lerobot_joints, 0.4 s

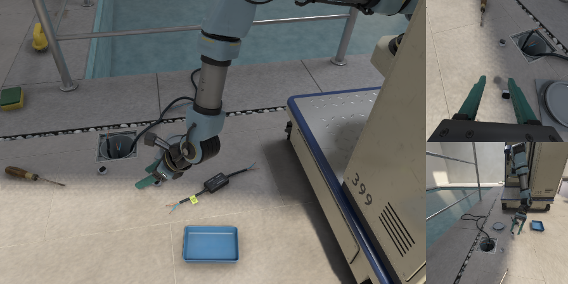R joints 4 73 15 95 -131 42 -28, 815 -146 53, 59 -33 -74, -49 -87 0, 46. Torso joints 58. Camera 731 448 759, -12 -70 -71, -99 17 0
{"j1.pos": 4.0, "j2.pos": 72.5, "j3.pos": 14.6, "j4.pos": 95.2, "j5.pos": -130.7, "j6.pos": 41.7, "j7.pos": -28.2, "grip.pos": 58, "t1.pos": 58.0}

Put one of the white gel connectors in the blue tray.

{"j1.pos": 5.8, "j2.pos": 71.4, "j3.pos": 15.0, "j4.pos": 101.5, "j5.pos": -134.4, "j6.pos": 44.7, "j7.pos": -23.3, "grip.pos": 58, "t1.pos": 58.1}
